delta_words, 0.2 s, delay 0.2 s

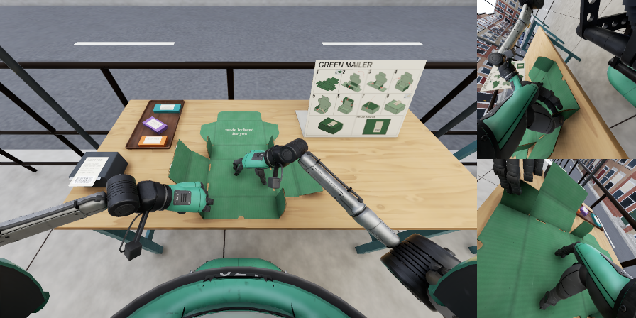R 43 538 320, -2 100 2, -91 -2 41, 96, tips 15 -9 124, 24 100 126, 6 104 124, -10 41 61, -22 40 55. L -119 490 191, -1 95 32, -100 1 -4, 8, tips 16 -36 125, 23 -61 125, 6 -57 125, -10 -40 66, -22 -39 59. Base. Head 0 49. Camera 552, 0 80 60, 100 0 0

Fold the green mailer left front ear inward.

R right 2 down 11 near 1 tipnear 1 tipright 1 close 15t500506502i500500500m500496501r500501498l500500498 L away 1 tipaway 0 close 8t500495500i500507500m500505500r500500500l500499499 B500500500
